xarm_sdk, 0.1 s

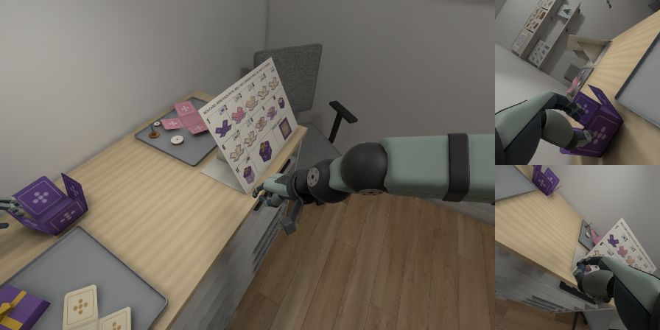R 447 -10 152, 0 0 -100, 70 71 0, 0, tips 28 66 79, 25 92 102, 5 34 54, -8 31 49. L 367 625 106, 32 -12 -94, -79 51 -34, 26, tips 12 -20 105, 20 -58 105, 5 -58 105, -8 -34 55. Base. Camera 134 13 611, 69 8 -72, 12 -99 0
right.set_servo_cartesian([447.0, -10.2, 152.5, 179.9, 0.1, 135.2])
right.set_gripper_position(0)
right.move_thumb(27.6, 65.6, 79.0)
right.move_index(24.6, 92.2, 101.7)
right.move_middle(4.7, 34.1, 53.7)
right.move_ring(-8.0, 31.3, 49.5)
left.set_servo_cartesian([366.9, 625.2, 105.8, -160.3, 3.9, -121.1])
left.set_gripper_position(272)
left.move_thumb(12.2, -19.8, 104.5)
left.move_index(20.2, -58.1, 105.4)
left.move_middle(5.2, -58.4, 105.1)
left.move_ring(-8.2, -33.8, 55.2)
base.move(0.0, 0.0, 0.0)

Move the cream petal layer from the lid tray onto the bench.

right.set_servo_cartesian([446.8, -10.2, 152.6, 179.9, 0.1, 135.2])
right.move_thumb(27.2, 65.3, 78.9)
right.move_middle(4.6, 33.2, 53.8)
right.move_ring(-7.9, 31.7, 50.0)
left.set_servo_cartesian([367.0, 625.8, 114.7, -160.2, 3.8, -121.0])
left.set_gripper_position(275)
left.move_thumb(12.2, -20.0, 104.5)
left.move_index(20.3, -58.2, 105.4)
left.move_ring(-8.2, -34.0, 54.7)
